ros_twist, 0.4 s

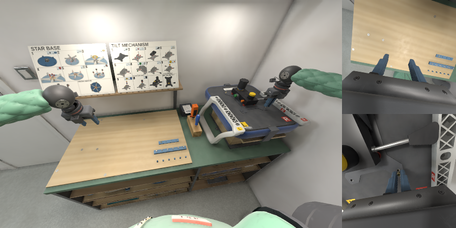R 666 -704 1055, 0 0 -100, 6 -100 0, 10. L 589 372 1081, 25 2 -97, 7 -100 0, 55. Base. Head -6 43. Camera 142 -10 1528, 72 -7 -69, -10 -100 0

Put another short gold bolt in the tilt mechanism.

right_twist: {linear: {x: -0.002, y: 0.003, z: -0.001}, angular: {x: 0.00, y: 0.00, z: 0.00}}
right_gripper: {position: 0.000}
left_twist: {linear: {x: 0.000, y: 0.000, z: 0.000}, angular: {x: 0.00, y: 0.00, z: 0.00}}
left_gripper: {position: 0.055}
cmd_vel: {linear: {x: 0.000, y: 0.000}, angular: {z: 0.000}}
head: {pan: 0.00, tilt: 0.00}
